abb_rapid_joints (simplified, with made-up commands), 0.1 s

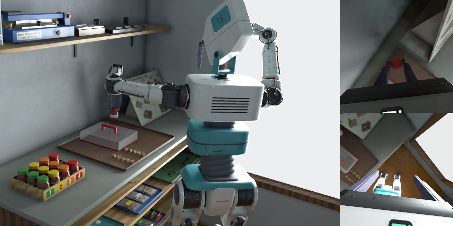R joints 147 8 -122 67 -32 99 -134, 436 -63 1278, 0 0 -100, 0 -100 0, 128. L joints 87 52 -85 61 83 -78 16, 616 454 962, 24 3 -97, 11 -99 0, 40. Torso joints 394. Base. Camera -1460 563 1679, 92 -20 -33, -19 -98 8
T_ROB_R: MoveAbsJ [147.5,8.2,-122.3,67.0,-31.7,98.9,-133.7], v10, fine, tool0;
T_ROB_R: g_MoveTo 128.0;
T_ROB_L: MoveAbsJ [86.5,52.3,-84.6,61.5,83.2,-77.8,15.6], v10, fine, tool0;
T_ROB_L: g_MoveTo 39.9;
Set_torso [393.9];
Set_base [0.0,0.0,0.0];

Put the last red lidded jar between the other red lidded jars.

T_ROB_R: MoveAbsJ [147.5,8.3,-122.3,67.5,-31.7,98.6,-133.5], v20, fine, tool0;
T_ROB_L: MoveAbsJ [91.6,55.1,-84.5,65.0,84.2,-83.1,16.1], v300, fine, tool0;
T_ROB_L: g_MoveTo 30.0;
Set_torso [395.7];
Set_base [-0.1,0.1,0.0];
